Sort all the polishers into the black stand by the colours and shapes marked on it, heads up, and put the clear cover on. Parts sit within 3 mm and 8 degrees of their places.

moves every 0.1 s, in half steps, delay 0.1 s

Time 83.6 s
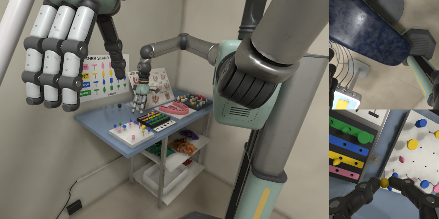C523 R480600486497599489476489403009t500486645i523582643m500513647r477587641e537508533 L476518312499600500528500596126t500576645i523426647m500426647r477426647e551452299

R560500588501490498500e578504539
R559500586501490498500e576506533
R557502583500490500500
R549518570500492500500
R539538555501494498500
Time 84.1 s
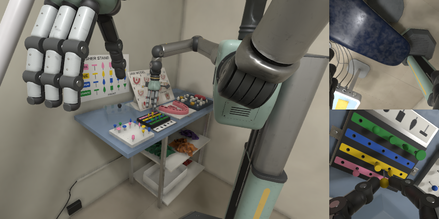C523 R496601509498599489486489402009t500486645i523582643m500513647r477587641e560510544 L477518312499600500528500596126t500576645i523426647m500426647r477426647e551452299

R522546530
R509542511
R501524498502500501500
hold
hold
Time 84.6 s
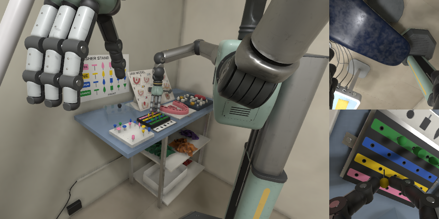C523 R499611515499599489488489401009t500486645i523582643m500513647r477587641e565515546 L476518313499600500528500596126t500576645i523426647m500426647r477426647e551452299

hold
hold
R502498501
R503502505
R503508509
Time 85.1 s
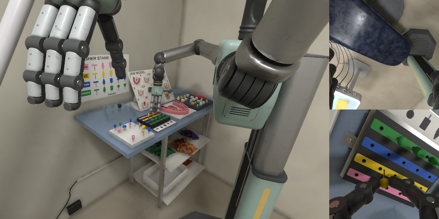C523 R499611515499599490488489401009t500486645i523582643m500513647r477587641e565515547 L476518313499600500528500596126t500576645i523426647m500426647r477426647e551452299

R503512509
R500512506
R497512501
R501510498
R503506499
